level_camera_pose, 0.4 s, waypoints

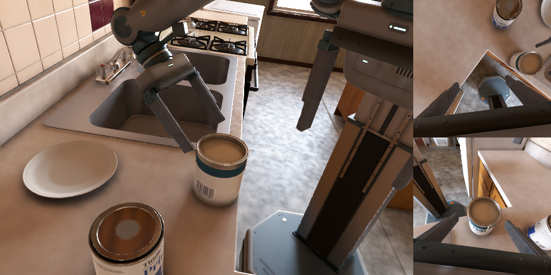R 28 331 504, 62 70 -35, -49 1 -87, 128. L 210 199 295, 0 100 0, -61 0 79, 128. Camera 1386, 6 57 82, 99 -10 0
R507583376562570465451501413128 L552550324500600500439500579128

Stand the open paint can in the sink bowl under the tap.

R507583374563570466452500412128
